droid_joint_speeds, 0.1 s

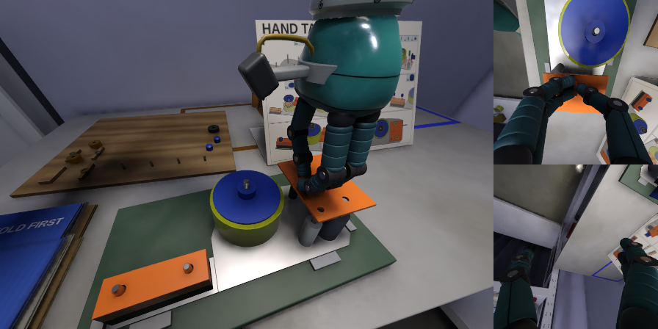R joints 96 86 -66 141 93 -91 8, 344 -250 275, 32 -12 -94, 35 94 0, 126, tips 0 -75 146, 12 74 147, -12 74 147. L joints 76 39 -67 115 -100 92 133, 353 41 113, -1 -4 -100, 72 69 -3, 0, tips 0 9 145, 12 -9 146, -12 -8 147. Torso joints 488. Base. Head 28 40. Camera 183 40 255, 68 36 -64, 47 -88 0

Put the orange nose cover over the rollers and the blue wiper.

[0.00, 0.00, 0.00, 0.00, 0.00, 0.00, 0.00, 0.00, 0.000, 0.000, 0.000, 0.000, 0.000, 0.000, 0.000, 0.000, 0.000, -0.03, 0.02, -0.01, 0.02, -0.02, -0.01, 0.00, 1.00, 0.000, 0.000, 0.000, 0.000, 0.000, 0.000, 0.000, 0.000, 0.000, 0.000, 0.000, 0.000, 0.00, 0.00, 0.00]
